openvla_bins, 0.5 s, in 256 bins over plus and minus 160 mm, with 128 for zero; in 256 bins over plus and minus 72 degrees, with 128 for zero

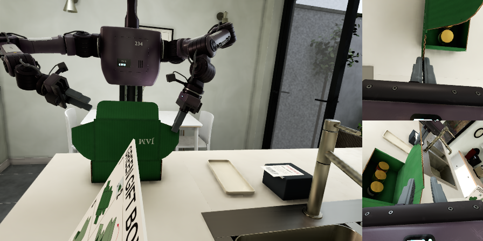R -301 -54 729, 91 40 -4, 19 -51 -84, 30. L -20 25 765, -43 90 13, -20 -23 95, 2. Base. Camera 388, 7 -97 -22

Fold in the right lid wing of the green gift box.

114 138 112 157 134 167 70 128 128 128 128 128 128 0 128 128 128
